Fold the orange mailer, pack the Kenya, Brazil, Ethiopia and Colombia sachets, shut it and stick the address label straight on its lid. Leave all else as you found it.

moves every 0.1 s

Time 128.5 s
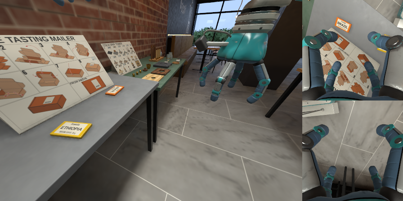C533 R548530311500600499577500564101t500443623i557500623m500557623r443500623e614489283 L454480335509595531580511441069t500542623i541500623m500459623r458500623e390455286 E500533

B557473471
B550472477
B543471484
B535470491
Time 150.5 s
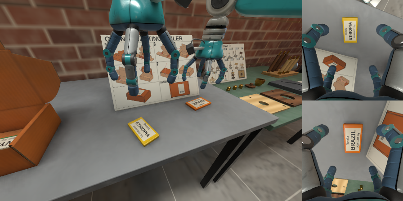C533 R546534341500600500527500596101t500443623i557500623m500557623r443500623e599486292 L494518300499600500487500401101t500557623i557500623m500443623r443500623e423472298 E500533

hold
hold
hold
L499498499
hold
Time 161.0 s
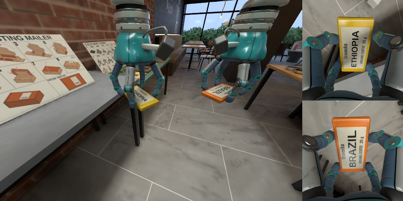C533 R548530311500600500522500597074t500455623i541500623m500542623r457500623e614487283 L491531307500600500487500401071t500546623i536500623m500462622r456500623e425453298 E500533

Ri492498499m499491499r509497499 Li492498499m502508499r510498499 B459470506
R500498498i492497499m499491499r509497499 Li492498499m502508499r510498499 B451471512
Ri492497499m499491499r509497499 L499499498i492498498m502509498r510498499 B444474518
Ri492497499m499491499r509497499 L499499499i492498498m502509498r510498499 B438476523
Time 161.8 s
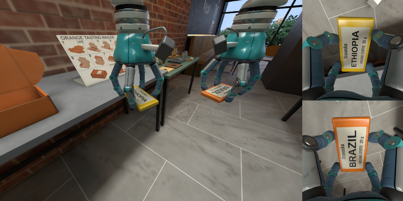C533 R548530312500600500522500597074t500455623i541500623m500542623r457500623e615487285 L490531307500600500487500401071t500547623i536500623m500462622r456500623e425453302 E500533

R500499499i492497499m499491499r509497499 Li492498499m502508499r510498499 B432491530
Ri492497499m499491499r509497499 Li492498499m502508499r509498499 B434494529
Ri492497499m499492499r510497499 L499499500i492498498m502509498r509498499 B440497526
Ri492497499m499492499r510497499 Li492498498m502509498r509498499 B447499524
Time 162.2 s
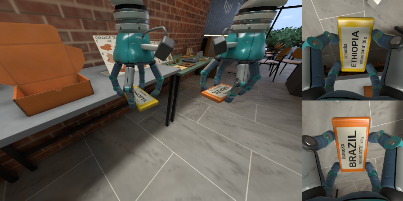C533 R548530312500600500522500597074t500455623i541500623m500542623r457500623e614488286 L490531307500600500487500401072t500547623i536500623m500462623r456500623e424453301 E500533

Ri492497499m499492499r510497499 Li492498498m502509498r509498499 B455500524
Ri492497499m499492499r510497499 Li492498498m502509498r509498499 B464501521
Ri492497499m499492499r510497499 Li492498498m502509498r509498499 B475502516
Ri492497499m499492499r510497499 L501500501i492498499m502509499r509498499 B485503512
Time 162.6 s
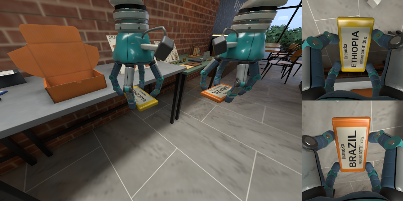C533 R548530312500600500522500597074t500455623i541500623m500542623r457500623e613487284 L490531307500600500487500401071t500547623i536500623m500462622r456500623e423453298 E500533

Ri492497499m499492499r510497499 Li492498499m502508499r509498499 B495503509
Ri492497499m499492499r510497499 Li492498499m502509499r509498499 B506504514
Ri492497499m499492499r510497499 Li492498498m502509498r509498499 B518504524
Ri492497499m499492499r510497499 Li492498498m502509498r509498499 B529505534
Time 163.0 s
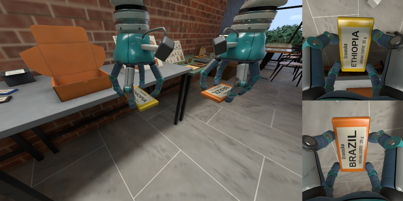C533 R548530312500600500522500597074t500455623i541500623m500542623r457500623e614488281 L490531308500600500487500401072t500547623i536500623m500462623r456500623e425453297 E500533

Ri492497499m499492499r510497499 Li492498498m502509498r509498499 B539506541
Ri492497499m499492499r510497499 L499499501i492498498m502509498r509498499 B548506547
R499499501t500506500i492497499m499492499r510497499 Li492498498m502509498r509498499 B555508549
Ri492497499m499492499r510497499 Li492498498m502509498r509498499 B561510552
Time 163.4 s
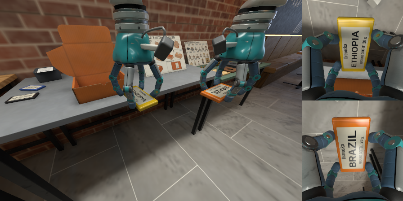C533 R547530312500600500522500597074t500455624i541500623m500542623r457500623e615488277 L490531307500600500487500401071t500547623i536500623m500462622r456500623e425453296 E500533

Ri492497498m499492498r510497498 Lt500495499i492498498m502509498r509498499 B563510554
Rt500505499i492497498m499492498r510497498 Li492498499m502509499r509498499 B564512554
Ri492497499m499492499r510497499 Li492498499m503508499r509498499 B564514550
Ri492497499m499492499r509497499 Li492498499m503509499r509498499 B563515547
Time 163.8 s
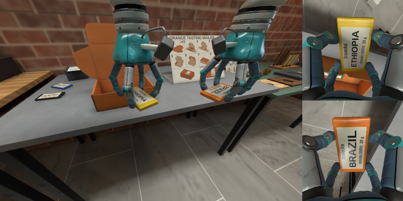C533 R547530312500600500522500597073t500456623i541500623m500542623r458500623e614487277 L490531307500600500487500401072t500547623i536500623m500462623r456500623e425453295 E500533

Ri492497499m499492499r509497499 Li492498498m503509498r509498499 B558516544
Ri492497499m499492499r510497499 Li492498498m503509498r509498499 B552518537
Ri492497499m499492499r510497499 Li492498498m503509498r509498499 B544519526
Ri492497499m499492499r510497499 Li492498499m503509499r509498499 B535521516
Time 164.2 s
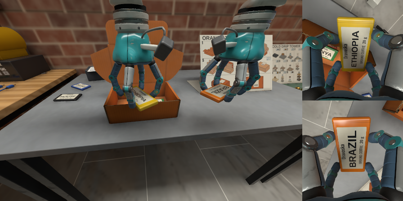C533 R547530312500600500522500597073t500456623i541500623m500542623r458500623e614487279 L490531307500600500487500401072t500547623i536500623m500462623r456500623e424453295 E500533

R500498497i492497499m499492499r510497499 Li492498499m503509499r509498499 B526522507
Ri492497499m499492499r510497498 L500498498i492498499m503509499r509498499 B514523495
Ri492497499m499492499r510497498 Li491498498m503509498r509498499
R502497496i492497499m499492499r510497498 Li491498498m503509498r509498499
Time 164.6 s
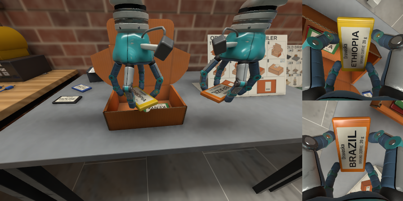C533 R548530311500600500522500597073t500456623i541500623m500542623r458500623e612487285 L490531307500600500487500401072t500547623i536500623m500462623r456500623e423453296 E500533

R502498497501500500500i492497499m499492499r509497499 L502498497i491498498m503509498r509498499
Ri492497499m499492499r509497499 Li492498498m503509498r509498499
Ri492497499m499492499r509497499 Li492498498m503509498r509498499
Ri492497499m499492499r509497499 L500498499i492498498m503509498r509498499
